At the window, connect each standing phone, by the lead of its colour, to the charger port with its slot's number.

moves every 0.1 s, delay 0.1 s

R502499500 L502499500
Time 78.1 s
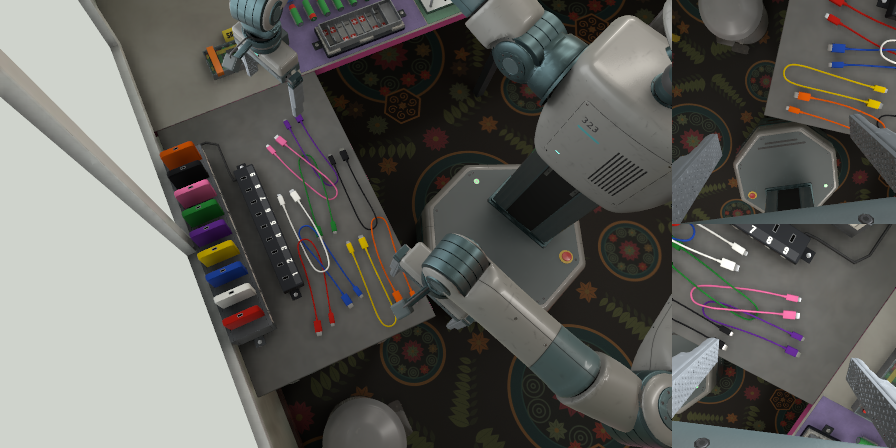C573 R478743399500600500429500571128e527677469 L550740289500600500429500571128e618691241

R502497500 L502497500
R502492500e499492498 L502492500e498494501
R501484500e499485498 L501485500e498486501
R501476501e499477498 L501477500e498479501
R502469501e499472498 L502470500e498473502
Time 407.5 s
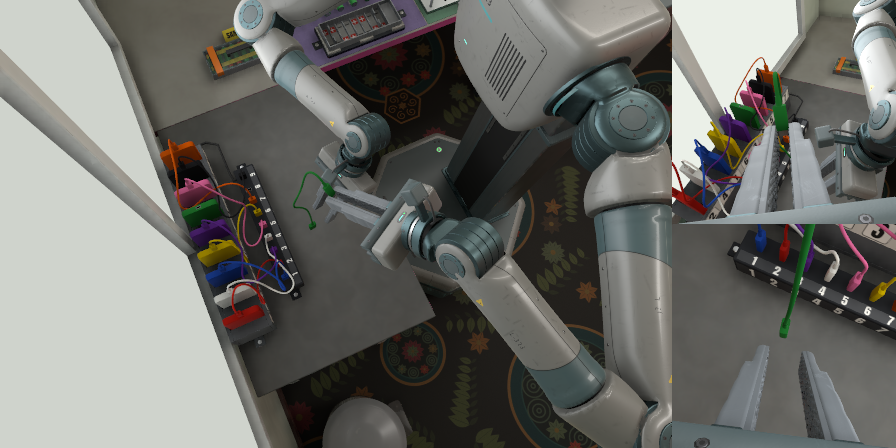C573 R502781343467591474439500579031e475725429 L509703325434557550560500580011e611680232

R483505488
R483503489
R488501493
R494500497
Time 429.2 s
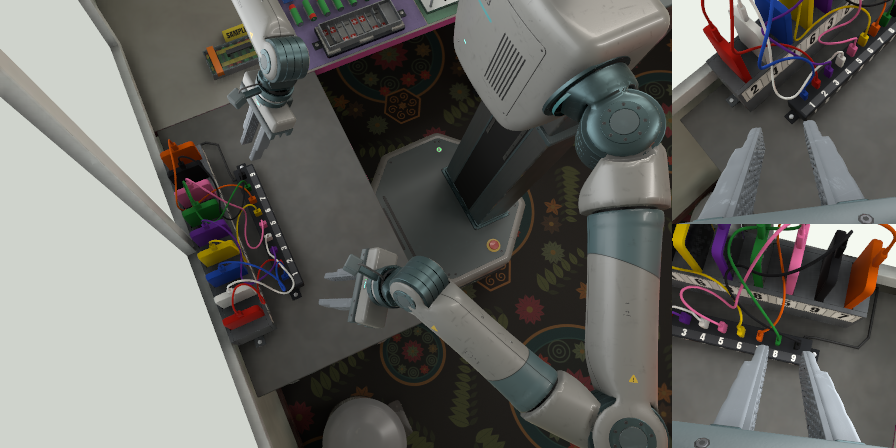C573 R466753375466592480450500587035e463688470 L509753294450586509517500598040e608693234

R513517564502490498500 L550531502499482485500
R513517564502490498500 L545527502499484487500e499507501
R513517563501491498504 L537521502500487489500
R513517563501491498500e533497569 L524513502500492493500
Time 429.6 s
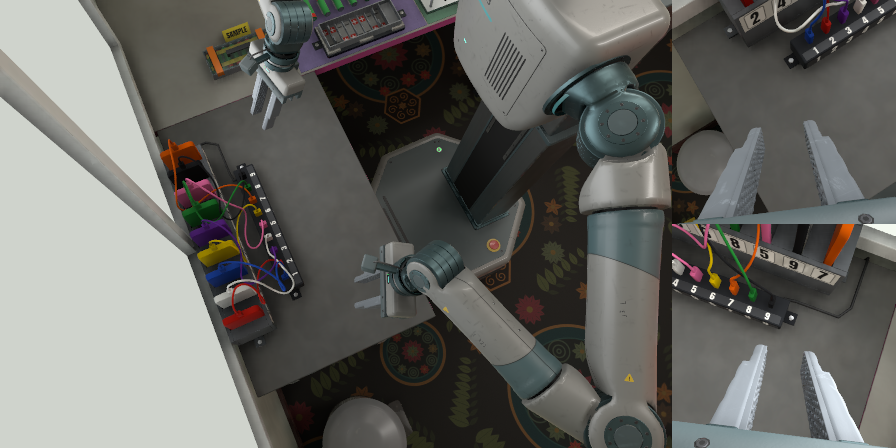C573 R471759396471593478440500580039e471690494 L524763294463593499498500600040e609696235

R513516560501491498500e535493565 L512506501
R511513551502492499500
R509510539502494499500
R506505524
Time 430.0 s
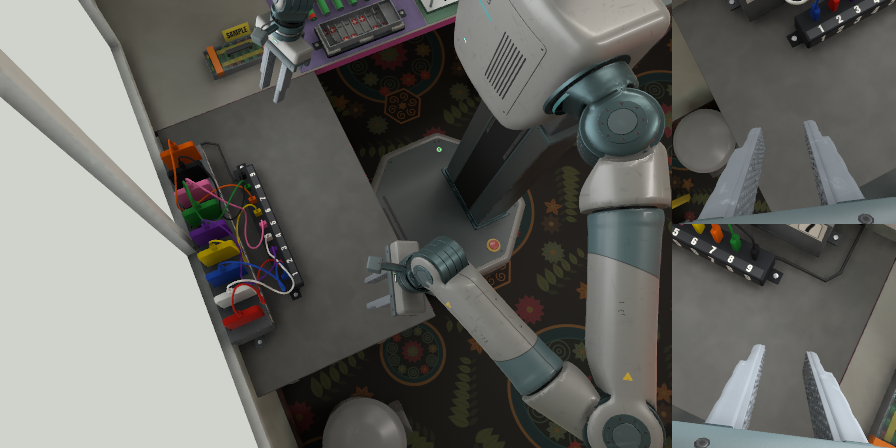C573 R475764414474594477433500574039e483688513 L527764295466594498495500600040e609696235

R503502511
hold
hold
hold
hold
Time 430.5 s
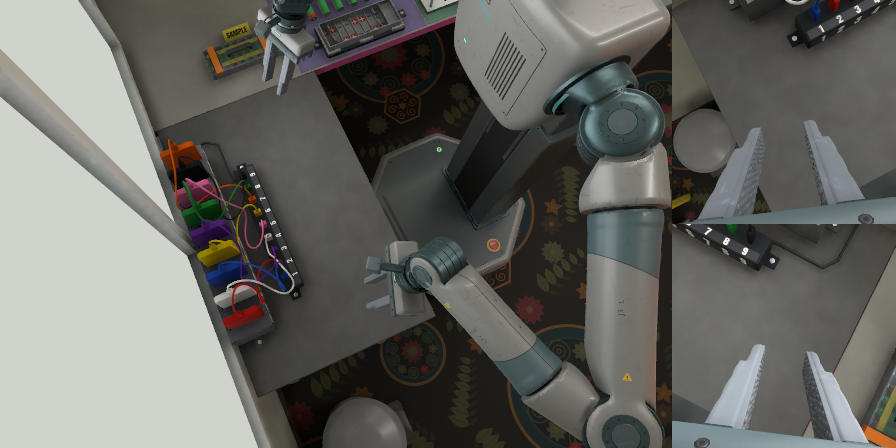C573 R475765417475594477432500573039e485687516 L527764294466594498495500600040e609696235

hold
hold
L502500499
R501499499
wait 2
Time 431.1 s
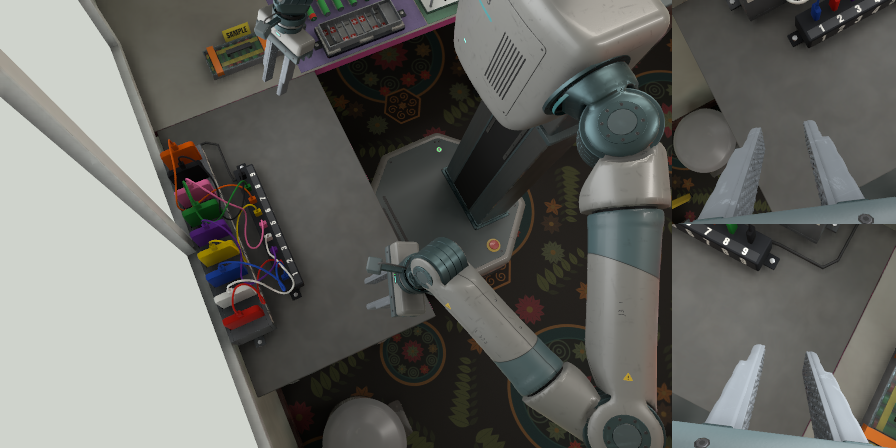C573 R475765416475594477432500573039e485688515 L527764294466594498495500600040e610696235

hold
hold
hold
hold
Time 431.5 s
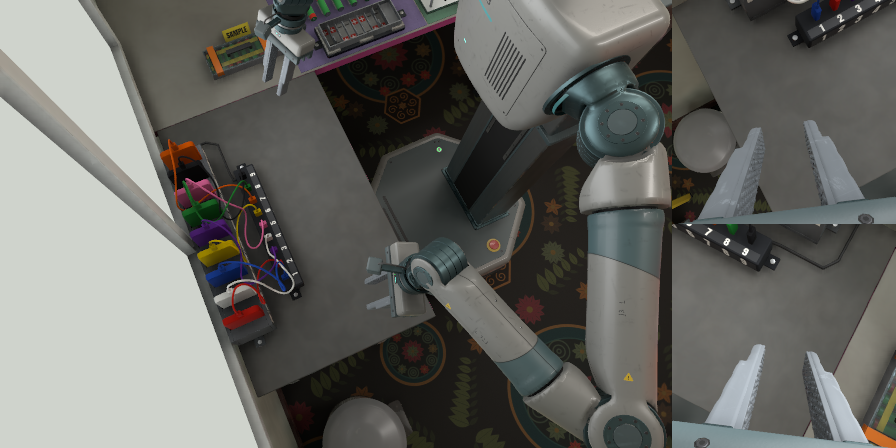C573 R475765416475594477432500573039e484688515 L527765294466594498495500600040e610696235

hold
hold
hold
hold
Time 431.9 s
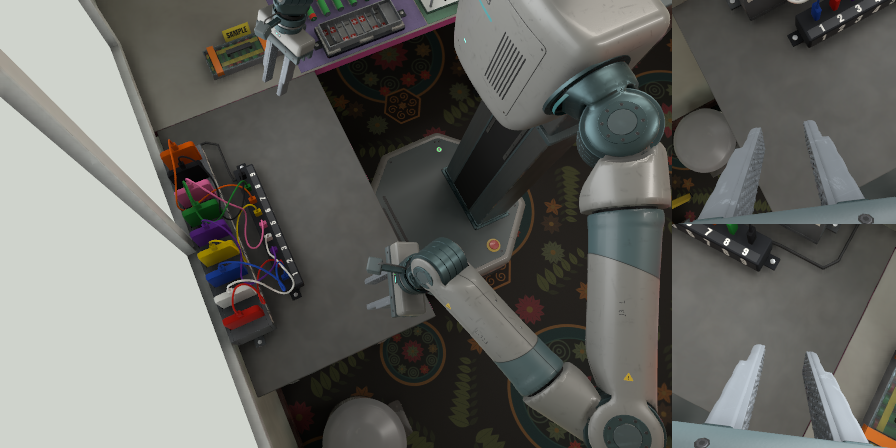C573 R475765416475594477432500573039e484688515 L527765294466594498495500600040e610696235

done
